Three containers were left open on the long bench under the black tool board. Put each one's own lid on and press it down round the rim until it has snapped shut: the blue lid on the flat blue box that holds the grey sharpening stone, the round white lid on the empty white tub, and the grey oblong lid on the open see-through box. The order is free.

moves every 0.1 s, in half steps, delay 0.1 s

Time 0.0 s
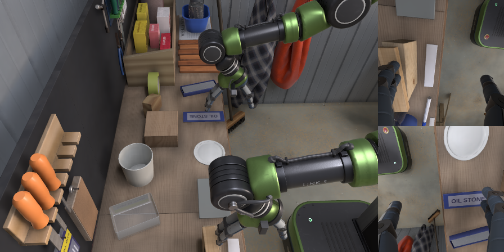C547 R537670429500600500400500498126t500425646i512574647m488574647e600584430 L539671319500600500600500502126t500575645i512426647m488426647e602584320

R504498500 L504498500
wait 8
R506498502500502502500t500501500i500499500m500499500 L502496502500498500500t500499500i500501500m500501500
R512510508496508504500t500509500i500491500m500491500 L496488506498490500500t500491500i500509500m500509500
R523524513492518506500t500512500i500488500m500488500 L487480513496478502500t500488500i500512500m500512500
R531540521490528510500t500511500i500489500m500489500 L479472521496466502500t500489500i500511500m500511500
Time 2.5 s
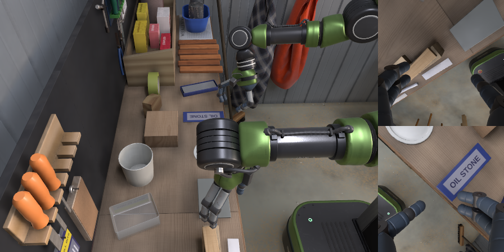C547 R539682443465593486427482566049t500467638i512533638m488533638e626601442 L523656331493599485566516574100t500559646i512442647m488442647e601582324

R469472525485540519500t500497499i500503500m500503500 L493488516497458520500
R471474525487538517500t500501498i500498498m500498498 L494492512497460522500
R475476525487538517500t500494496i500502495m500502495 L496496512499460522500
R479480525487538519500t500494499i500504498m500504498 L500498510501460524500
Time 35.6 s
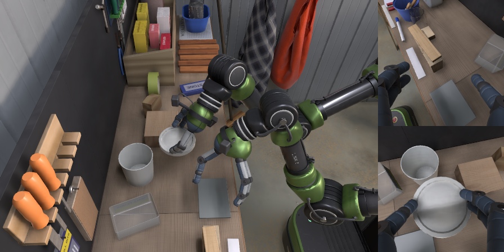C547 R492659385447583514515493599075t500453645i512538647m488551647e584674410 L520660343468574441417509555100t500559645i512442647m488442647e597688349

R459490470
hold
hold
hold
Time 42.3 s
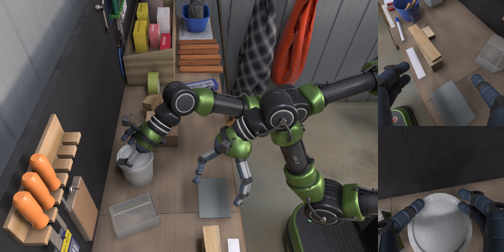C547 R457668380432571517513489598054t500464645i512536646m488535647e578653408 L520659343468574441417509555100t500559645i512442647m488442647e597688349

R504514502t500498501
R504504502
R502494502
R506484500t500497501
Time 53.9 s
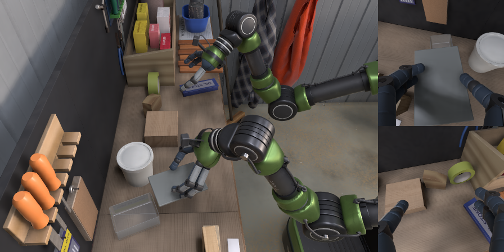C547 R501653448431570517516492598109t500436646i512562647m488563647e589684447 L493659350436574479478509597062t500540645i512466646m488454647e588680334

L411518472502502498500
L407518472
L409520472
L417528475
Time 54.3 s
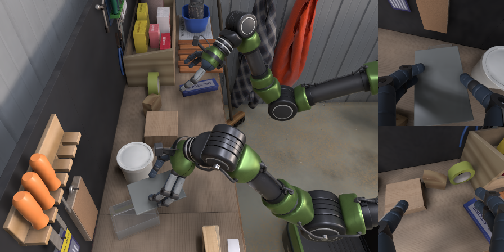C547 R501653448431570517516492598109t500436646i512562647m488563647e589684447 L480662346438576480479509597062t500540645i512466646m488454647e584674332

L429538477
L453550484
L476558491
L492560496
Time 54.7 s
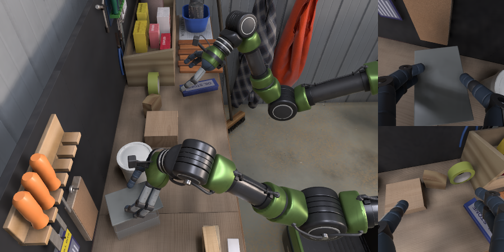C547 R501653448431570517516492598109t500436646i512562647m488563647e589684447 L466670342438576480479509597062t500540645i512466646m488454647e581667329

L500556498
L502542500
L502528500
hold
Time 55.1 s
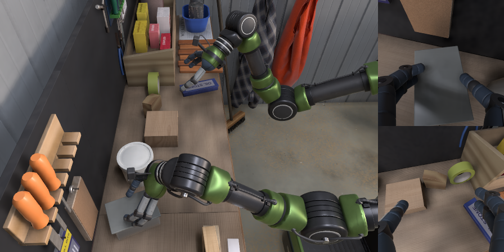C547 R501653448431570517516492598109t500436646i512562647m488563647e589684447 L465678342437575480479508597062t500540645i512466646m488454647e583670329

hold
hold
L502506498
L502514498
L504524498
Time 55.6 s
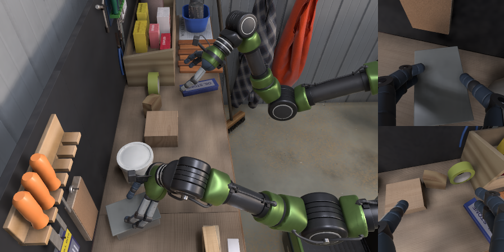C547 R501653448431570517516492598109t500436646i512562647m488563647e589684447 L465680342437575480479508597062t500540645i512466646m488454647e583671329

L504532498502500498500
L502538498
L502544498
L502546498
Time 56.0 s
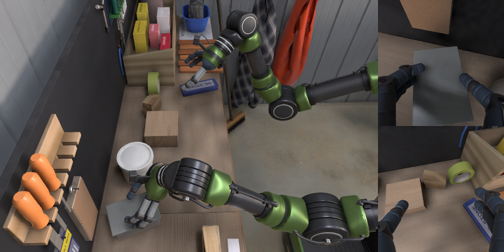C547 R502652448431570517516492598109t500436646i512562647m488563647e589684447 L465681342436574480479508597062t500539645i512466646m488453646e583672329

L502548498
hold
L502544496
L504534496
L504522496
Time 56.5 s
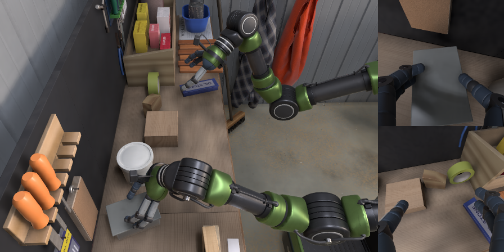C547 R502653448431570517516492598109t500436646i512562647m488563647e589684447 L465681342435574480479508597062t500538644i512466646m488451645e583672329

L504510496
L504500496
L504498496
hold
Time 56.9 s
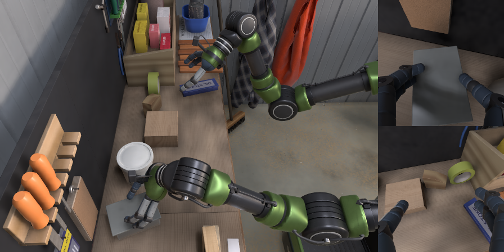C547 R501653448431571517516492598109t500436646i512562647m488563647e589684447 L465681342437575480479508598062t500539645i512466646m488453646e583671329

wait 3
Lt500494500m500511500
L502498498t500498500i500496500m500508500
Lt500506501i500489501m500501501
L502496498t500511501i500485501m500497501
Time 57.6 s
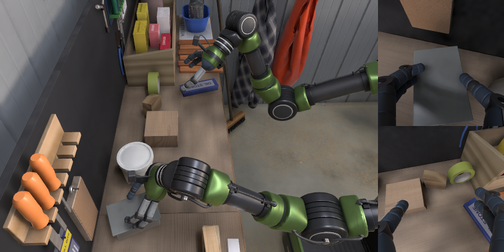C547 R501653448431570517516492598109t500436646i512562647m488563647e589684447 L465681342438576480479508598062t500539645i512466646m488454646e583671329

L502494500t500512500i500487500m500495500
L502490500t500511500
L502482500t500506500
L502474498t500501500i500499500m500499500
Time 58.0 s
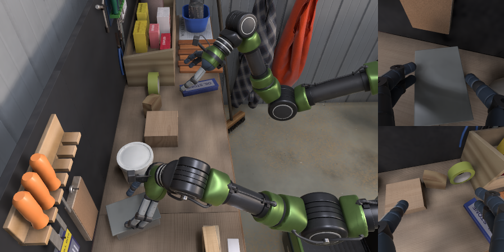C547 R501653448431570517516492598109t500436646i512562647m488563647e589684447 L465680342438576481479508598084t500552646i512451647m488450647e583671329

L504476498
hold
Lt500499500
hold
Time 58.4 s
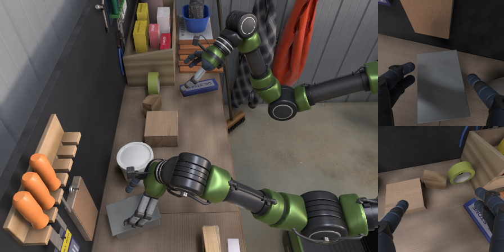C547 R501653448431570517516492598109t500436646i512562647m488563647e589684447 L465676342438576481479508598085t500552646i512450647m488450647e582669329

hold
L494500496498498500500t500492500i500508500m500509500
L486500493t500488500i500512500m500512500
L478500489496496500500t500488500i500512500m500512500
L475500485496494500500t500488500i500512500m500512500
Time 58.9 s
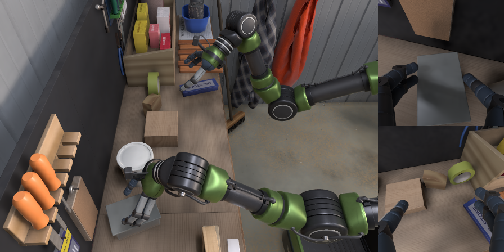C547 R501653448431570517516492598109t500436646i512562647m488563647e589684447 L463677341438576479479509597069t500544646i512458647m488458647e581668329

L471500485496494500500t500493499i500506499m500506499
L471500485496494500500t500498500i500503500m500502500
L473502485496494500500t500493499i500505500m500505500
L477504485t500484496i500512498m500512498
